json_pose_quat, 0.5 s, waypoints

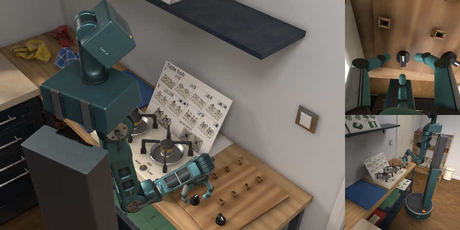R 345 -143 60, 0 0 -100, -70 -71 0, 62, tips 0 -40 152, 34 19 152, -34 20 152. Base. Camera -655 -604 1343, 68 38 -63, 49 -87 0
{"arm": {"position": [0.345, -0.143, 0.060], "rotation": [0.000, 0.925, -0.380, -0.001], "gripper": 0.062, "thumb": [0.000, -0.040, 0.152], "index": [0.034, 0.019, 0.152], "middle": [-0.034, 0.020, 0.152]}, "base": [0.000, 0.000, 0.000]}

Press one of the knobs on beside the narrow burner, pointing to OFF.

{"arm": {"position": [0.345, -0.144, 0.052], "rotation": [0.001, 0.927, -0.374, 0.000], "gripper": 0.054, "thumb": [0.000, -0.035, 0.152], "index": [0.030, 0.017, 0.152], "middle": [-0.030, 0.018, 0.152]}}
